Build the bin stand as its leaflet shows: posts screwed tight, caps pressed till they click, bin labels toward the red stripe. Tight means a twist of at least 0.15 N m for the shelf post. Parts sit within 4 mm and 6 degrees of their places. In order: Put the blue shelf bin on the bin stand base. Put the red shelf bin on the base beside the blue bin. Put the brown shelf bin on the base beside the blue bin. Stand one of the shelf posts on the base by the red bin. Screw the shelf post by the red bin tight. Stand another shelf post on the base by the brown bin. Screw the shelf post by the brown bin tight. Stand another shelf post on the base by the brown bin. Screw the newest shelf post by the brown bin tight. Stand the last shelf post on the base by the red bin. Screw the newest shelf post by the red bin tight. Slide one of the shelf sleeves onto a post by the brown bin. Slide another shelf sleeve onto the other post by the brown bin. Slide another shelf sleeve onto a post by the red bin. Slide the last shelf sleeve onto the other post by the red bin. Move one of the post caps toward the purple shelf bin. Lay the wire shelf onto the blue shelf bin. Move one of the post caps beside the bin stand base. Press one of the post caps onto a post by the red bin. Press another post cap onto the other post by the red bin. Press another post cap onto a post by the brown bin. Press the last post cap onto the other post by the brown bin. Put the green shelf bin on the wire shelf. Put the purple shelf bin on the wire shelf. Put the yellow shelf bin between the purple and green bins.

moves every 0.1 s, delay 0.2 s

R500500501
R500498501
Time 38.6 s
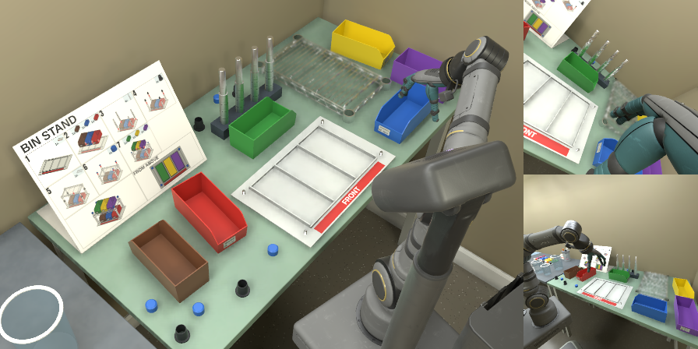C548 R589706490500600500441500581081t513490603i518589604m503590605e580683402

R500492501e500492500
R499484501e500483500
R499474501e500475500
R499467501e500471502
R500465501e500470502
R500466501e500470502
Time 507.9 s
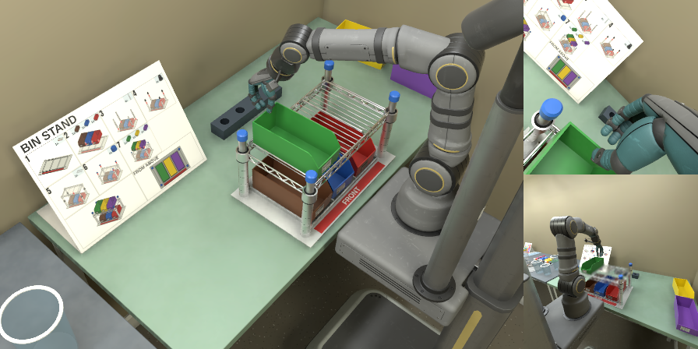C548 R503717502510599487427516567017t513524604i517554605m503553605e590656462

hold
hold
hold
hold
hold
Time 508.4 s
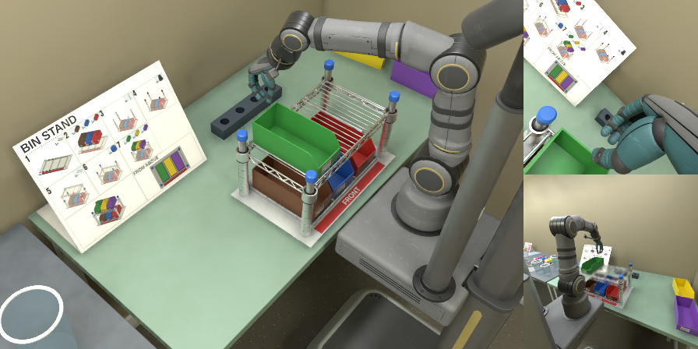C548 R503711502510599488427516567016t513525604i517554605m503553605e591656462

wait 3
R500500502
hold
hold
R500500501
hold
hold
B499498500
B497490500
B493479500
B489468500
B486458500
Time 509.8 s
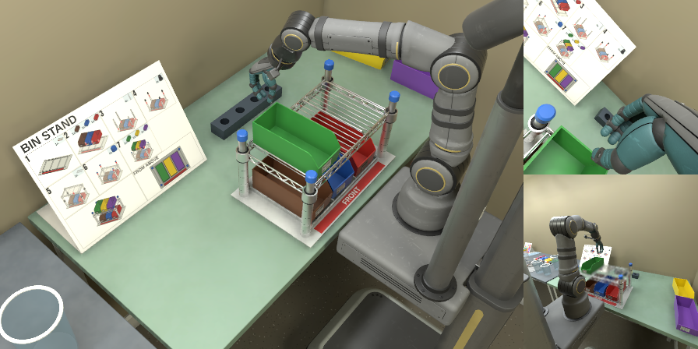C548 R504711503511599488427516567016t513525604i517554605m503553605e592656462

B483449500
B481442500
B479437500
B478434500
B478434500
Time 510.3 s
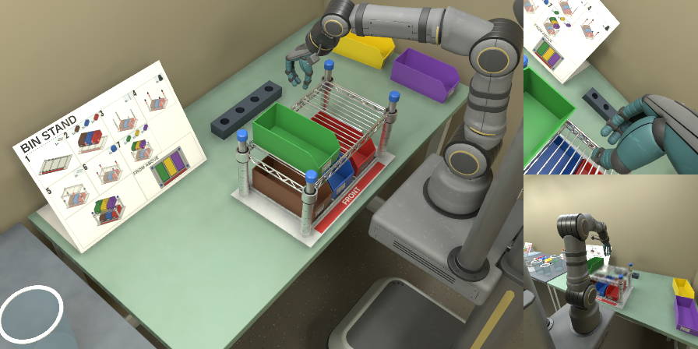C548 R527711517510599488427516567016t513525604i517554605m503553605e612656474

B478435500
B479438500
B481443499
B484451499
B487460500
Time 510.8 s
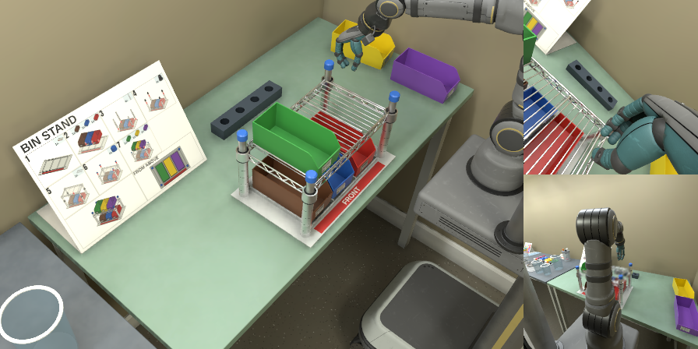C548 R558711534510599487427516567016t513525604i517554605m503553605e643656492

B490470500
B494481500
hold
hold
hold
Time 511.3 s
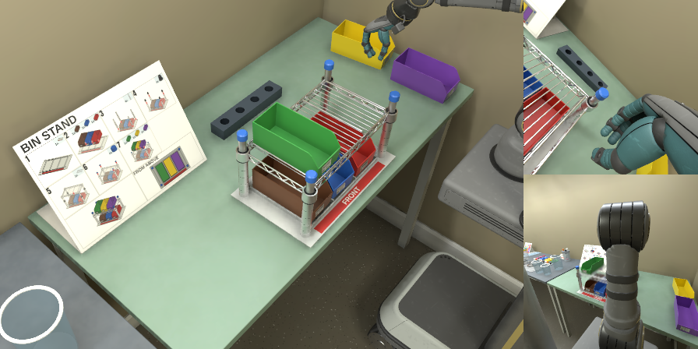C548 R573711544510599487427516567016t513525604i517554605m503553605e660656502

hold
hold
hold
hold
R505500506500495500500
R511500512500490500500
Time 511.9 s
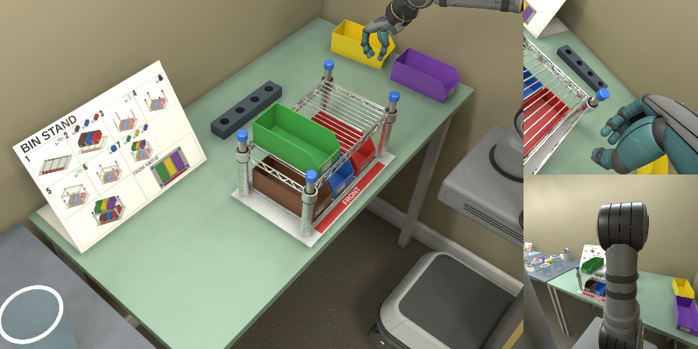C548 R572711543510599487427516567016t513525604i517554605m503553605e660656502

R519500522500482500500
R526501529500476499500
R533502537500469499500
R538504543500464499500
R541506546500461499500
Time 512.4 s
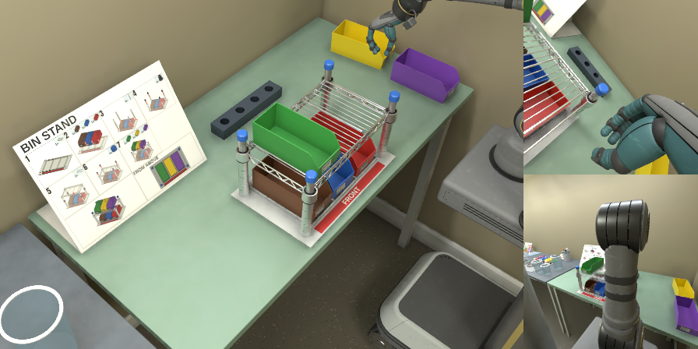C548 R578711549513599490416517552016t513525604i517554605m503553605e662656502

R542508548501459499500
R543510548501459500500
R543514548501458500500
R543518547501458500500
R543523547501458500500
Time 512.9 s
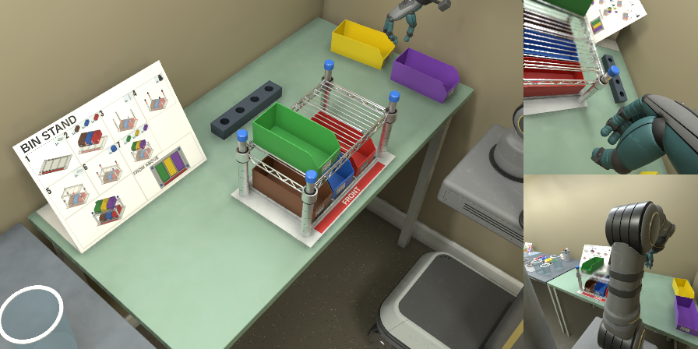C548 R594714567518598498402518504016t513525604i517554605m503553605e660656508

R543530547501459500500
R543537546501460500500
R541546543502462500500
R537554538502466500500
R530558531502472500500
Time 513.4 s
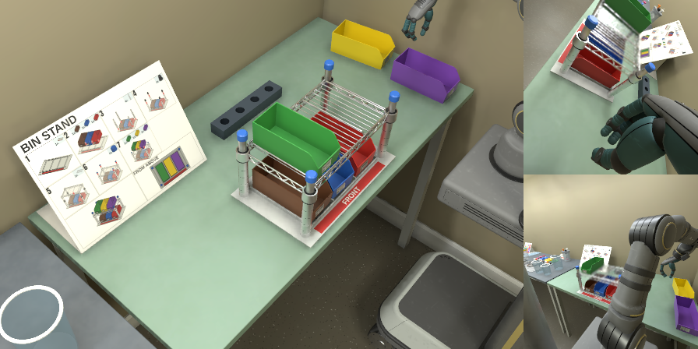C548 R611725585516598509414518452016t513525604i517554605m503553605e653661523

R522559523501479499500
R514555516501486499500
R509549510501491499500
R505540505
R503530502500498500500
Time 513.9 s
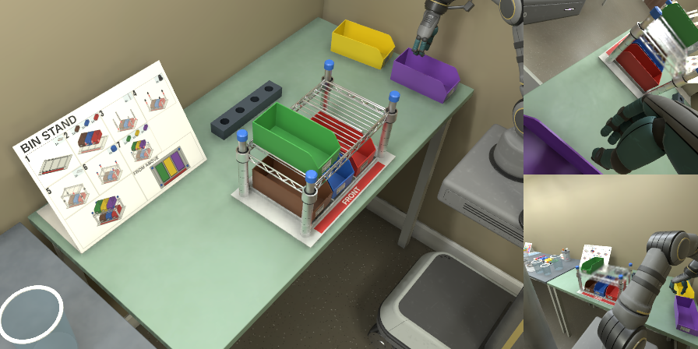C548 R620747596512598515434519427016t513525604i517554605m503553605e650671538

R501519501
hold
hold
hold
hold
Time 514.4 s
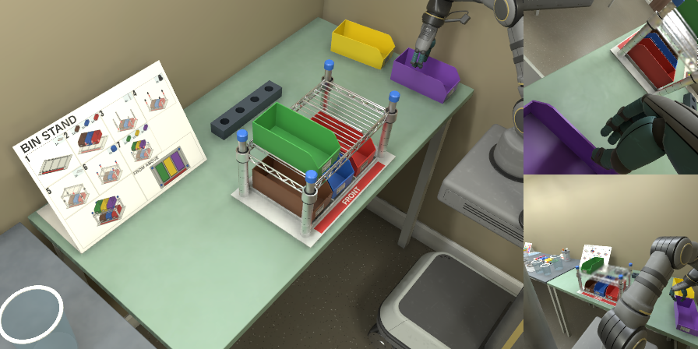C548 R621756597512598515437519425016t513525604i517554605m503553605e649675542

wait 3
R500499499
hold
hold
R500500500
hold
hold
R500509501500499500500
R500518501
R500525501
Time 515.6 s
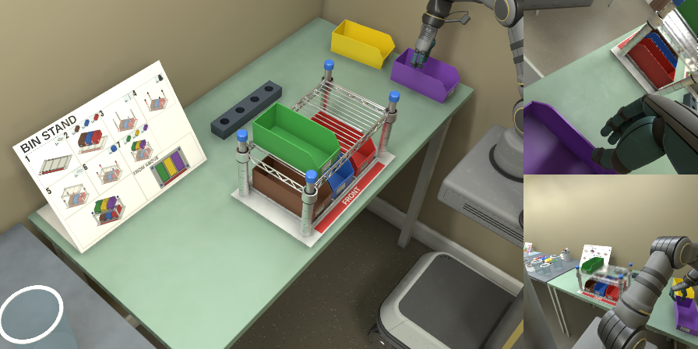C548 R621756597512598515436519425016t513525604i517554605m503553605e649674542

R500526500
R500524500
R500520500
R500516500
R500511500
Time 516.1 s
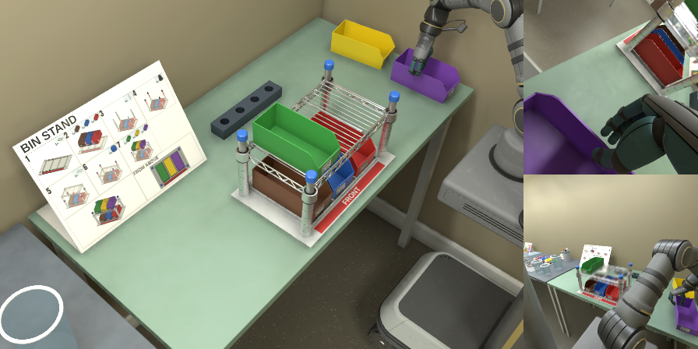C548 R621764597512598515437519425016t513525604i517554605m503553605e648677545

hold
hold
hold
hold
Rt500502500i500499500m500498500
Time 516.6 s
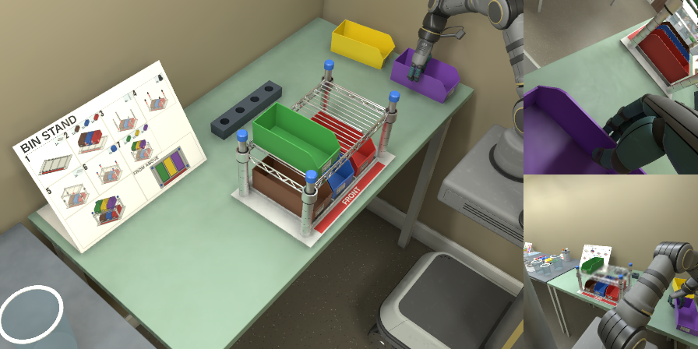C548 R621769597512598515437519425016t513525604i517554605m503553605e648679546

Rt500504500i500497500m500496500
Ri500496500
Rt500504500m500496500
Rt500504500i500496500m500496500
Ri500496500m500496500
Rt500504500i500496500m500496500
Rt500504500i500496500m500495500
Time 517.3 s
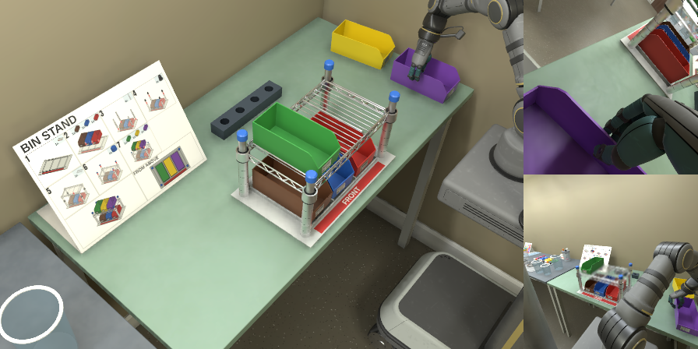C548 R621769597512598515437519425007t513530604i517549605m503548605e648679546

Ri500496500m500497500
Rt500499500i500496500m501501500
Rt501514495i500493497m501496498
Rt503527486i499485492m501491495
R500499500t505536477i498479486m501487492
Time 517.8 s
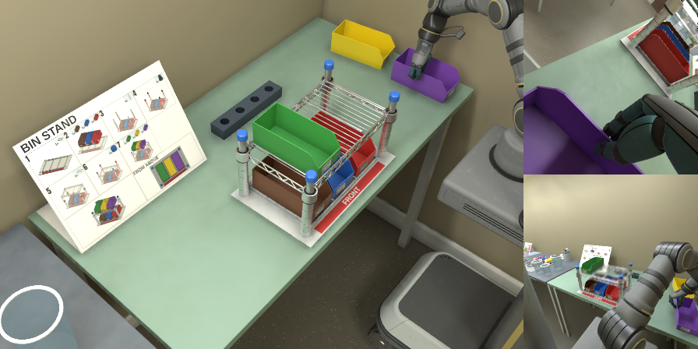C548 R621769597512598515437519425000t513532605i517545606m503545606e648679546

R500493500t505534478i498479487m501488493
R500485500i498478487m501487493
R500473500t505533479m502488494
R499461499
R497446497
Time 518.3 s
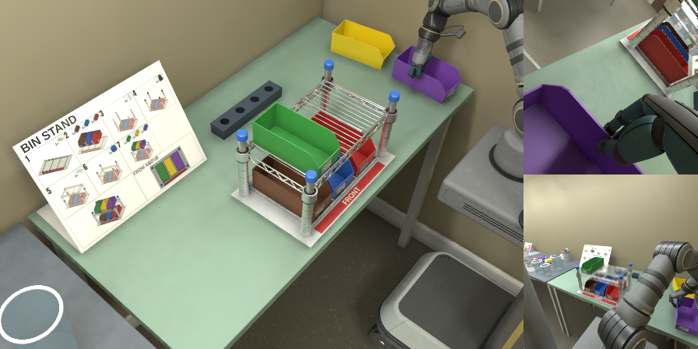C548 R621768597512598515437519425000t513535604i518544604m502544604e648678546

R495435494
R490429489
R486428485500500500500
R481430479
R476433474
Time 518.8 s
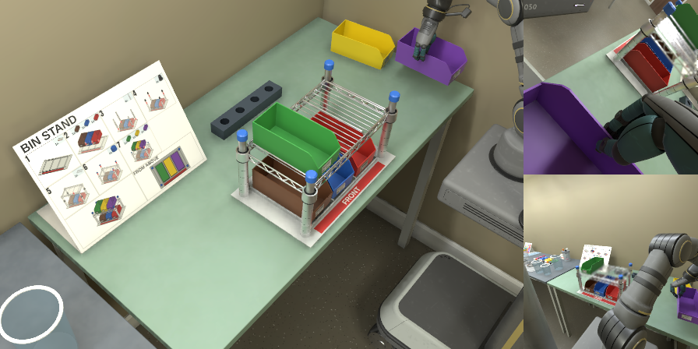C548 R620748596512598516437519425000t514535604i518544605m504544605e650671539

R470438468
R465442464
R461449459
R458454456
R455460453
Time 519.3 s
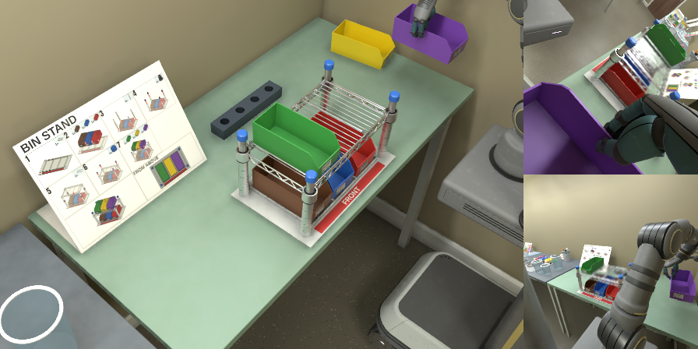C548 R610722585512598516437520425000t514535604i518544605m504544605e651664529

R453465451
R451470449
R450475448
R449479447
R448482446500501501500
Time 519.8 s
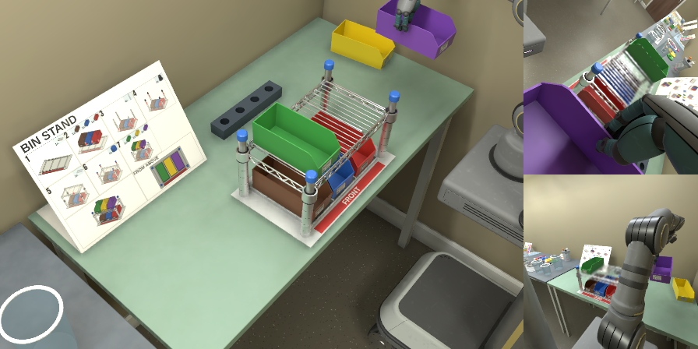C548 R593706567512598516437520425000t514535604i518544605m504544605e650661521

R448486446
R448489445
R447491445
R447493446
R448495447
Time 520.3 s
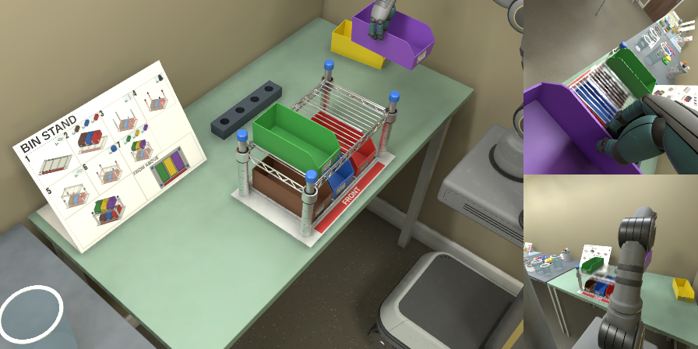C548 R573700546512598516436520425000t514535604i518544605m504544605e645662517

R451498449
R456503455
R463509462
R474515474e482510491
R485518484m500487492
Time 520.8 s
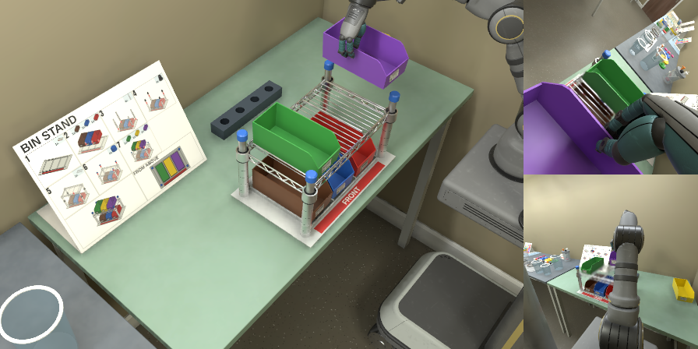C548 R553698526512598516436520425000t514535604i518544605m504544605e633667515

R493514492
R498508497
hold
hold
hold
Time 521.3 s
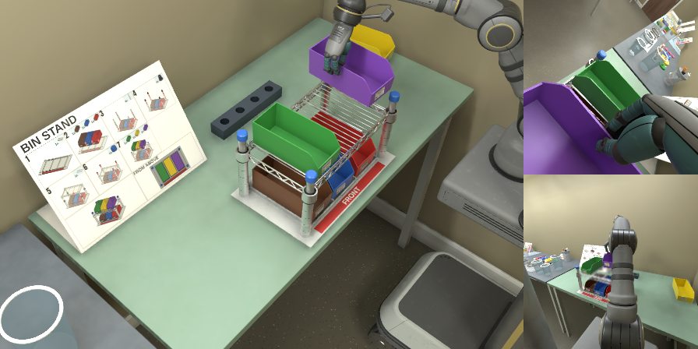C548 R546704519511598516436519425000t514535604i518544605m505544605e628669513

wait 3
R501499502
hold
hold
R501501502499498501500
R501503502498496502500
R500511502497494502500
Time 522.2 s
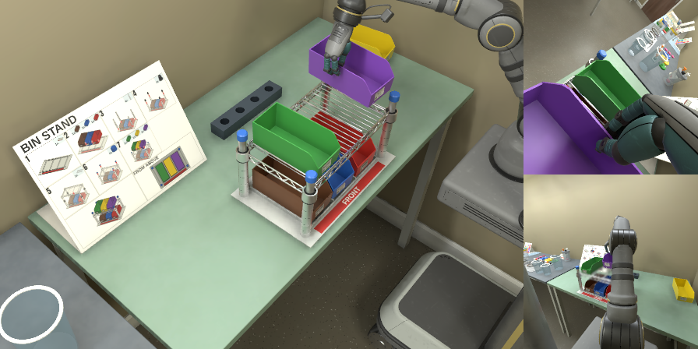C548 R546704519511598516436519425000t514535604i518544605m505544605e629669513

R500519502497493503500
R500529502497494502500
R500534501
R501537501
R501536501
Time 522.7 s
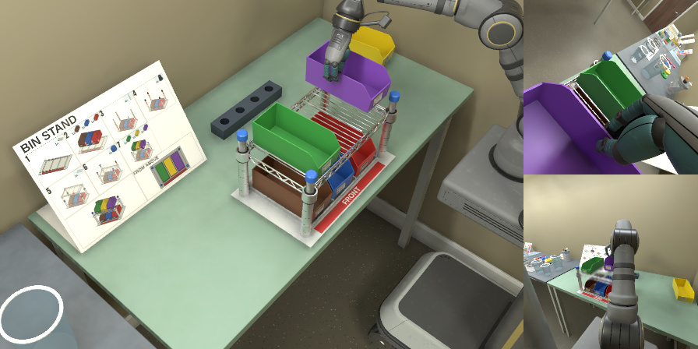C548 R545711519507599513442515420000t514535604i518544605m505544605e629669514

R501531501
R501525501
R501518501
R501513501
hold
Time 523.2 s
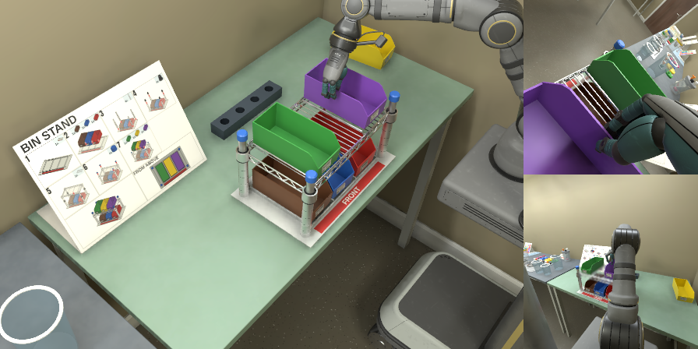C548 R545723519507599512442514420000t514535604i518544605m505544605e630669515

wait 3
R500501501t501518492i499488495m500493497
Rt501500500i500499500m500499500
Rt500499500i500501500m500501500
R501500500t500499500i499502500m500502500
R501499501t499499499i500502499m500503499
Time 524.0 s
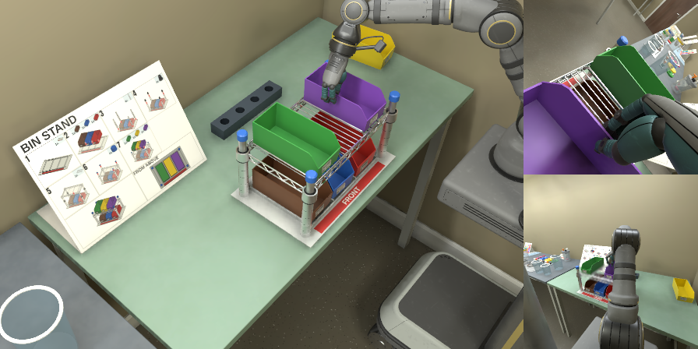C548 R545726519507599512442514420000t515533604i519545605m505544605e630669515

R501498501t500498500i500503500m500503500
Rt499493500i500508500m500507500
Rt499493500i499507500m499507500
Ri499505500m499505500
hold
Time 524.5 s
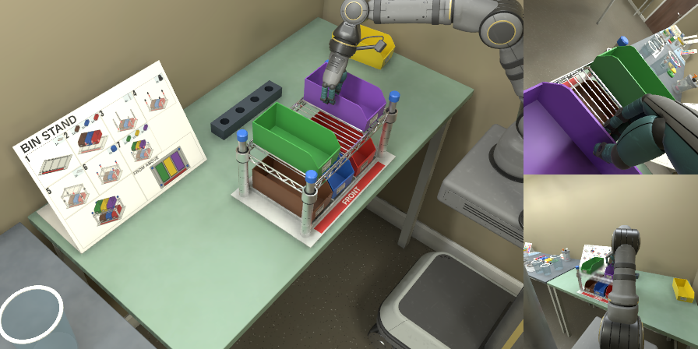C548 R545726519507599512442514420008t514529604i519550605m505549605e630669515

Rm499501501
hold
R500498501
R500490500
R500479500
R501463503500501501500
R505452509499504501500
